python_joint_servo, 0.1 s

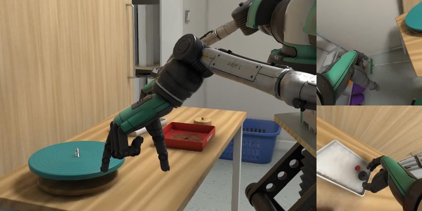R joints 50 93 -82 69 89 -23 24, 363 -727 856, -2 0 -100, 77 -63 -2, 45, tips 15 17 124, 23 76 125, 6 77 126, -10 40 66, -21 39 60. L joints 61 71 -63 136 46 -77 64, 423 199 1001, 1 0 -100, -100 0 -1, 64, tips 16 7 124, 16 -100 125, 6 -44 74, -10 -40 66, -21 -39 60. Torso joints 307. Base. Camera 416 922 1292, -5 -97 -25, -100 5 -1
right.servo_j([0.875, 1.620, -1.438, 1.205, 1.558, -0.404, 0.426])
right.gripper.move(0.045)
right.move_thumb(0.015, 0.017, 0.124)
right.move_index(0.023, 0.076, 0.125)
right.move_middle(0.006, 0.077, 0.126)
right.move_ring(-0.010, 0.040, 0.066)
right.move_little(-0.021, 0.039, 0.060)
left.servo_j([1.058, 1.240, -1.092, 2.369, 0.811, -1.341, 1.123])
left.gripper.move(0.064)
left.move_thumb(0.016, 0.007, 0.124)
left.move_index(0.016, -0.100, 0.125)
left.move_middle(0.006, -0.044, 0.074)
left.move_ring(-0.010, -0.040, 0.066)
left.move_little(-0.021, -0.039, 0.060)
torso.move(0.307)
base.move(0.000, 0.000, 0.000)

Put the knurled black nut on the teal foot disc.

right.servo_j([0.874, 1.616, -1.436, 1.205, 1.544, -0.408, 0.439])
right.move_thumb(0.015, 0.016, 0.124)
right.move_index(0.023, 0.077, 0.125)
right.move_middle(0.006, 0.076, 0.126)
right.move_little(-0.021, 0.038, 0.059)
left.move_thumb(0.015, 0.007, 0.124)
